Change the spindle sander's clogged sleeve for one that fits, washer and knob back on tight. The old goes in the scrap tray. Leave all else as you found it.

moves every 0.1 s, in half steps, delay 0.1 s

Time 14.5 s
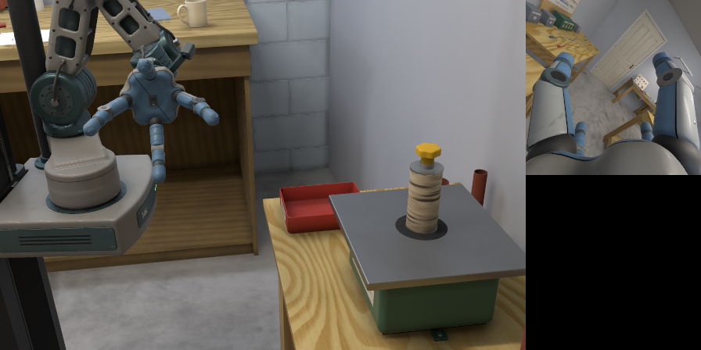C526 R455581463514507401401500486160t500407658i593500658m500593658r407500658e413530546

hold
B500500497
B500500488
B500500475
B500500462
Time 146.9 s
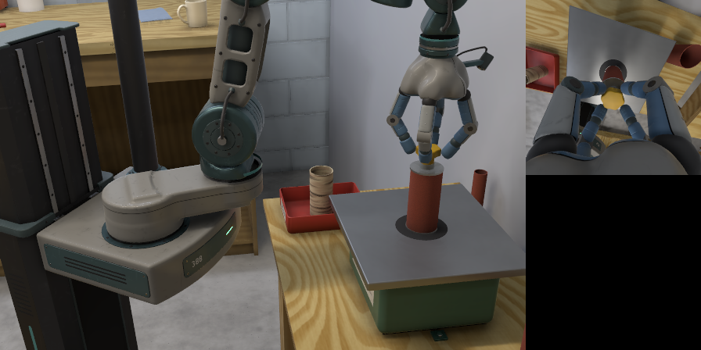C526 R568601476500600500460500408059t500461657i539500658m500539657r461500658e497529486

R496462503500500498500t500474500i526500500m500526500r474500499
R477448507497500490500t500486501
R456442514493502481500r493500500
R435446524492502473500
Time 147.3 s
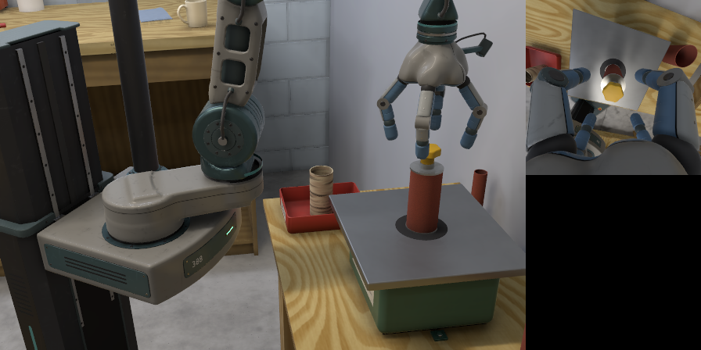C526 R565593477505600498460500408109t500435658i563500658m500563658r437500657e487527489

R423456527490502469500
R419460526490502469500
R419460526490504469500e365530542
R423462525490504469500
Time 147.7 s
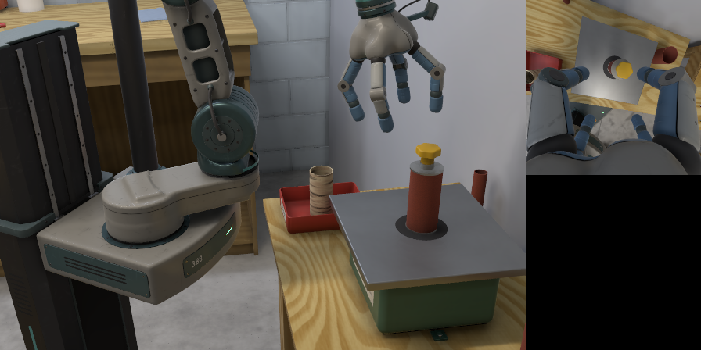C526 R547582483531595491459505409110t500435658i564500658m500564657r435500657e457531496

R427464525490502471500
R442472518491502479500
R459482510494502487500
R481492507497502494500
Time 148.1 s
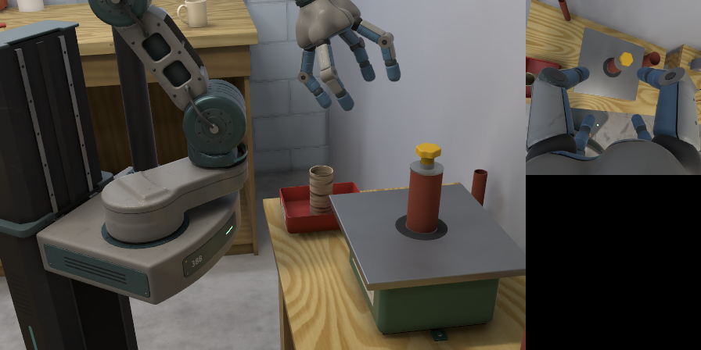C526 R535575487547587485458507409110t500435658i564500658m500564657r435500657e437538501

R494498501498500498500
hold
hold
hold
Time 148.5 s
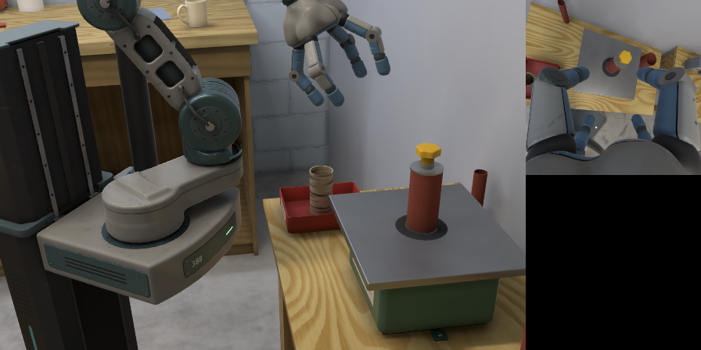C526 R534575487548586484459506409110t500435658i564500658m500564657r435500657e436539502

hold
R502500502
hold
R500500502
hold
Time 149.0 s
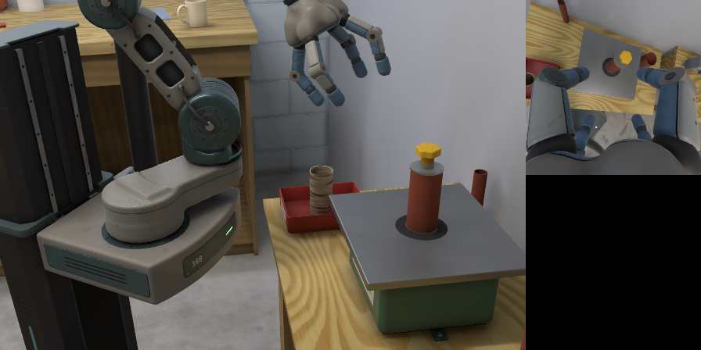C526 R535575487548587484458506409110t500435658i564500658m500564657r435500657e436538502

hold
hold
hold
hold
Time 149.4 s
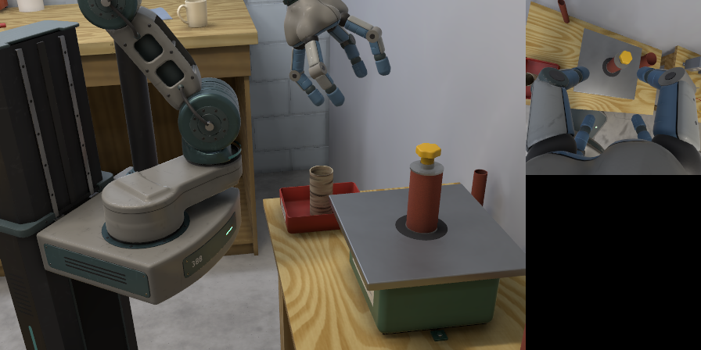C526 R534575488548587484458506409110t500435658i564500658m500564657r435500657e436538502

hold
hold
hold
hold
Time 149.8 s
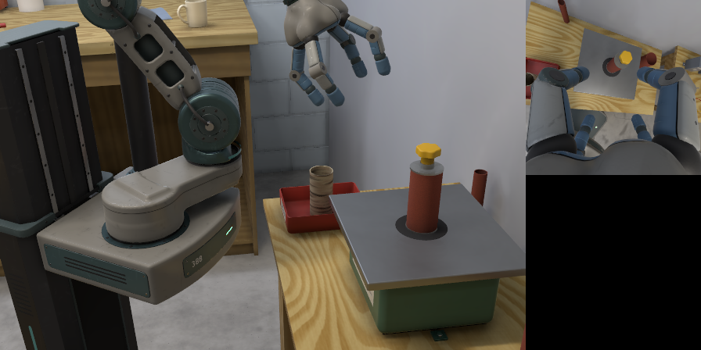C526 R534575488548587484458506409110t500435658i564500658m500564657r435500657e436538502

done
